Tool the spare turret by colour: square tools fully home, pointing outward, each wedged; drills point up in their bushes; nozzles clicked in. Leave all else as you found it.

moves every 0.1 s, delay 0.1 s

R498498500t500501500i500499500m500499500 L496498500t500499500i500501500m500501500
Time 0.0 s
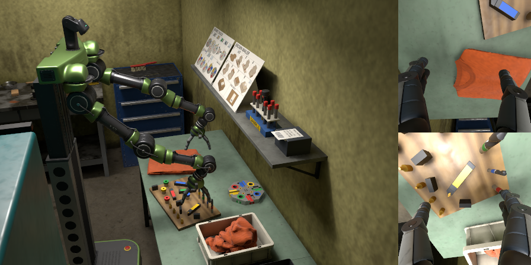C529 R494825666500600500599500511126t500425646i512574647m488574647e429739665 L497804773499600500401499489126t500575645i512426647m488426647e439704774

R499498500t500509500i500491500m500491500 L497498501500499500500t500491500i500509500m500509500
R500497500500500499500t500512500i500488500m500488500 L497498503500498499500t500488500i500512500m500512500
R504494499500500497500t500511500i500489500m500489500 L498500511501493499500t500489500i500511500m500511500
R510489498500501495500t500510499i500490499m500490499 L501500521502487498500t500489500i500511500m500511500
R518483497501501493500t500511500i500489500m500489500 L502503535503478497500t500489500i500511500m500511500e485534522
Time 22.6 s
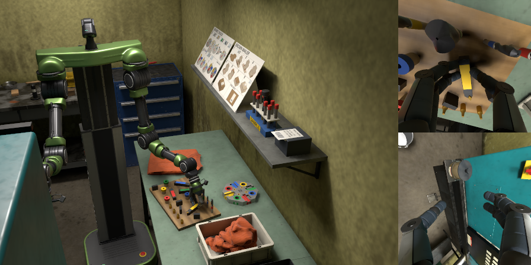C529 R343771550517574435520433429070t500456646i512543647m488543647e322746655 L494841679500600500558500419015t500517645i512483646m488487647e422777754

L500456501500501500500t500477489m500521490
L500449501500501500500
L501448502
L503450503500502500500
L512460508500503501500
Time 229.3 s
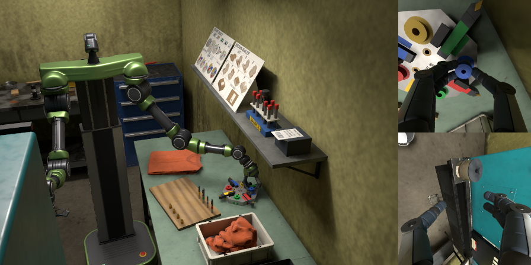C529 R343791550517574435520433429070t500456646i512543647m488543647e322766655 L575837708506600496586492449021t500520645i512481646m488480647e473773745

L502503498505500508500
L501503498503500505500
L500504499
L499504500
L499504501
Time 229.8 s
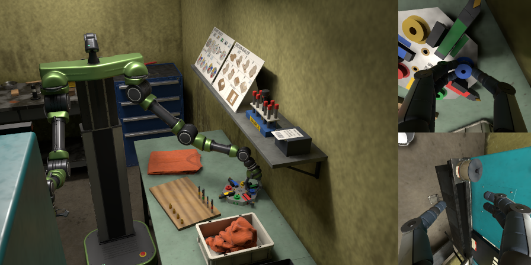C529 R343791550517574435520433429070t500456646i512543647m488543647e322766655 L576840707497600501586503449021t500519645i512481646m488480647e482763741

L499504501
L499503501
L498501501
Lt500481493i500517493
hold
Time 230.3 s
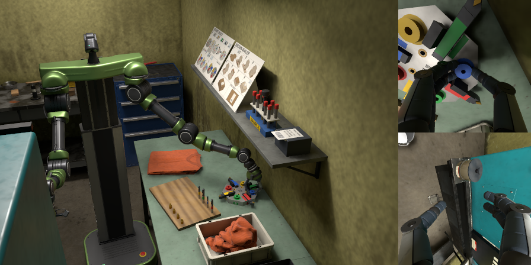C529 R343791550517574435520433429070t500456646i512543647m488543647e322766655 L577842707498600501586503449021t500519645i512481646m488480647e483761741

hold
L498500500t500490497i500509497m500509497
Lt500500499i500500501m500500501
Lt500502500i500499500m500499500
Lt500503500i500498500m500498500
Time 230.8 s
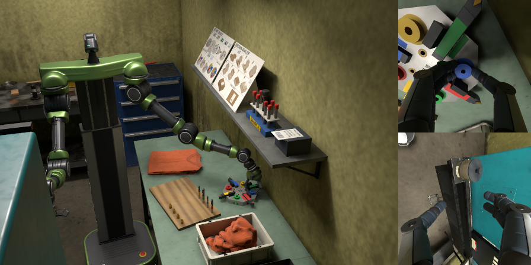C529 R343791550517574435520432429070t500456646i512543647m488543647e322766655 L576842707498600501586503449024t500521645i512480647m488479647e483762741

Lt500503500i500496499m500496499
Lt500505501i500495500m500494500
Lt500507501i500495500
Lt500508501i500497500m500497500
Lt500508501i500499500m500499500
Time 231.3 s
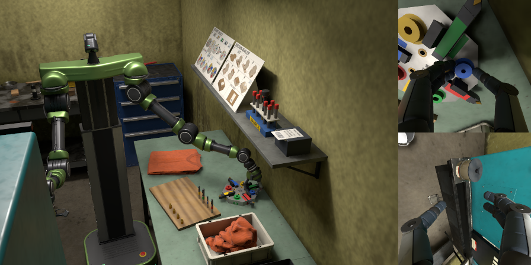C529 R343791550517574435520432429070t500456646i512543647m488543647e322766655 L576842707498600501586503449033t500524645i512475647m488474647e483761741

L499499501
L499496501t500500501m500501500
L498491501500501500500t500497500
L493478500500502500500
L485466500500505500500
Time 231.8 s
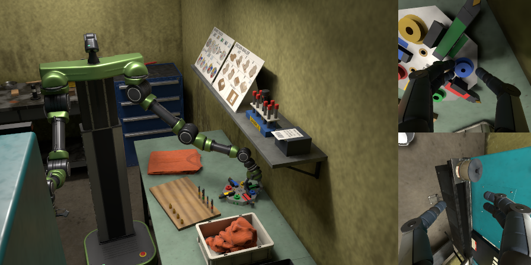C529 R343791550517574435520433429070t500456646i512543647m488543647e322766655 L577841707497600501586503449038t500529646i512474647m488474647e483762741

L471456499500509500500
L458453498499513500500
L443455496499518500500
L431460495499522500500
L423472494499525500500
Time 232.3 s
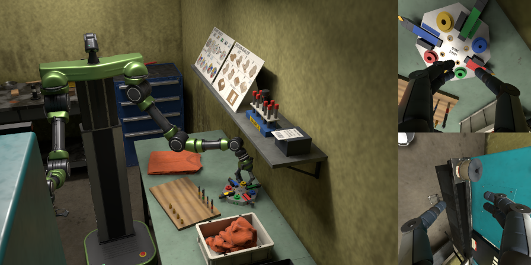C529 R343791550517574435520433429070t500456646i512543647m488543647e322766655 L560822706499600501575502434036t500527645i512474647m488474647e469776744

L420484494499527500500
L419493494499527501500
L419497494500527501500
L420499493500527501500
L421500493499526500500
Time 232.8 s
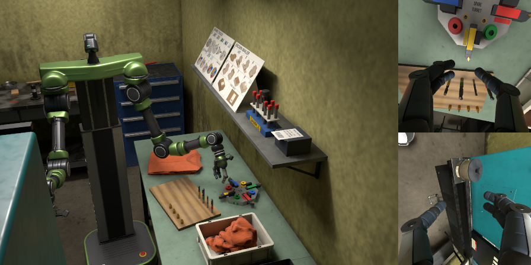C529 R343791550517574435520433429070t500456646i512543647m488543647e322766655 L529816704500600500547500412036t500527645i512474647m488474647e446790750

L428502494499524500500
L438505495499521501500
L456509497500515501500
L473512498500509501500
L487510499
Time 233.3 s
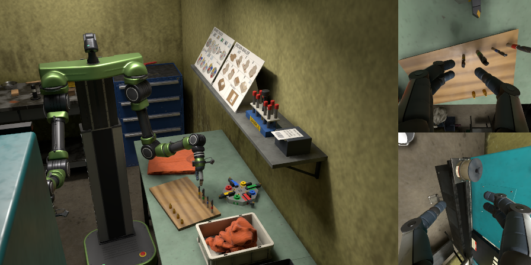C529 R343791550517574435520433429070t500456646i512543647m488543647e322766655 L498818701501600500513500401036t500527645i512474647m488474647e426796756

L495506500
hold
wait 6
L500500501
hold
L500500501
